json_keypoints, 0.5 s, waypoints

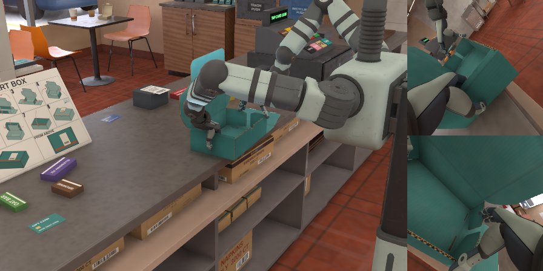R 504 -171 1014, 0 0 -100, 100 -8 0, 81, tips 13 -22 96, 17 101 96, 3 103 95, -10 100 96. L 521 79 973, 2 -3 -100, -9 100 -3, 24, tips 13 -24 103, 18 -61 104, 4 -61 104, -10 -66 102. Base. Camera -327 1323 1654, 53 -75 -39, -82 -58 -2
{"right": {"points": [504.7, -171.3, 1133.8, 454.2, -167.7, 1013.9, 554.6, -175.2, 1013.7], "thumb": [13.4, -22.3, 95.9], "index": [17.2, 101.1, 96.1], "middle": [2.8, 103.2, 95.5], "ring": [-10.1, 99.9, 96.2]}, "left": {"points": [519.4, 83.0, 1092.5, 519.3, 101.0, 971.8, 523.4, 56.9, 973.4], "thumb": [13.0, -24.3, 103.2], "index": [17.7, -61.1, 104.5], "middle": [3.7, -61.4, 104.5], "ring": [-10.1, -66.1, 102.3]}, "base": [0.0, 0.0, 0.000]}

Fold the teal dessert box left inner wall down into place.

{"right": {"points": [506.5, -170.7, 1130.7, 455.0, -167.2, 1011.3, 555.3, -174.5, 1010.2], "thumb": [13.2, -20.3, 97.0], "index": [17.3, 100.9, 96.2], "middle": [3.1, 104.1, 95.1], "ring": [-10.2, 99.7, 96.3]}, "left": {"points": [517.9, 84.7, 1085.6, 518.3, 96.2, 965.6, 520.1, 72.8, 965.7], "thumb": [14.2, -35.4, 100.5], "index": [17.7, -50.1, 103.4], "middle": [3.7, -53.2, 104.2], "ring": [-10.1, -62.1, 102.3]}, "base": [0.1, 0.0, 0.000]}
